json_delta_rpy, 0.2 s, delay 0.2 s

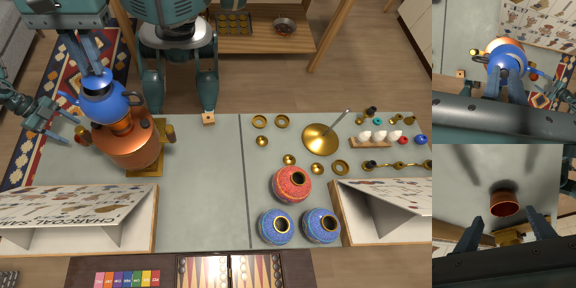R 376 -348 66, 15 56 -82, -96 26 0, 71. L 465 -80 455, 27 0 -96, 0 -100 0, 14. Base. Camera 777 129 770, -43 4 -90, 3 100 2

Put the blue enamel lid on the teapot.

{"left": {"position": {"x": 1.2, "y": -9.0, "z": -9.7}, "rotation": {"roll": 0.2, "pitch": 0.0, "yaw": 0.0}, "grip": 0.00}}
